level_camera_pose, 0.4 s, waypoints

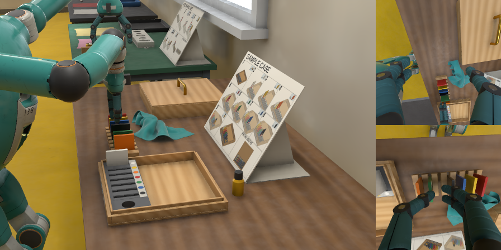R -215 520 1401, -2 99 10, -23 -10 97, 12, tips 0 -15 145, 12 14 147, -12 14 147. L -271 361 1760, 1 100 0, 100 -1 1, 110, tips 0 64 146, 12 -63 146, -12 -63 146. Base. Camera 638, 0 36 93, 100 0 0
R446630600498599510477490597012t500500500i500500500m500500500 L432590690501600500600499501110t500500500i500500500m500500500 B500500500

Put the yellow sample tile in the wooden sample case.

R444632622499600507476493597013
